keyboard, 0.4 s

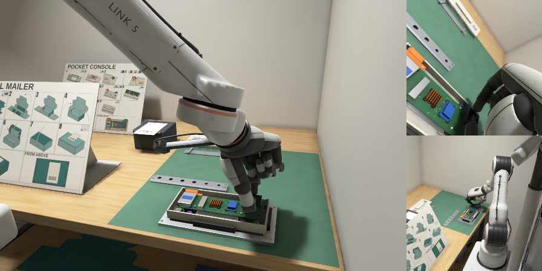R 99 349 509, 29 96 -5, 29 -4 96, 11, tips 24 44 155, 25 88 157, 9 64 89, -14 61 79, -31 59 72. Base. Camera 1199, -1 36 93, 100 4 0

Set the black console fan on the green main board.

> a3 f9 s7 x11
